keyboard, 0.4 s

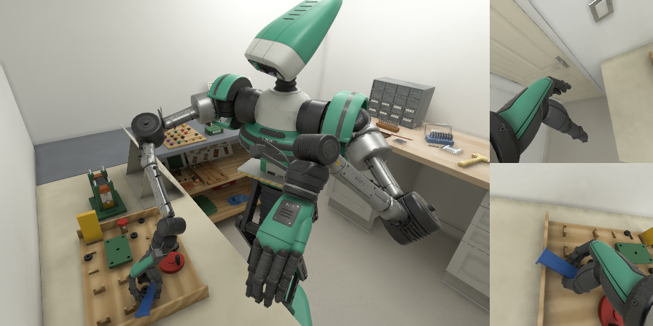R -267 730 521, 16 95 -27, -99 15 -7, 27, tips 15 23 125, 24 65 126, 7 65 126, -10 40 66, -21 39 60. L 52 397 341, 0 100 0, 55 0 84, 96, tips 15 12 123, 21 -106 124, 4 -106 125, -13 -107 122, -28 -104 102. Base. Camera 1631, 1 48 88, 100 -2 0

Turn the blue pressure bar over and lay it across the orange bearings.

R> x18 thumb 2 26 -8 index -2 -8 -4 middle -1 -8 -5 ring 0 0 -2 little 0 0 -3
